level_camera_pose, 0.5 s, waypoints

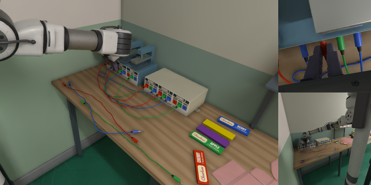R -106 576 1050, 25 94 24, 71 0 -71, 10. Base. Camera 631, 4 58 82, 100 -6 0
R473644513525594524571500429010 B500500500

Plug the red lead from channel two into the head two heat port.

R475644514526593526571501429000
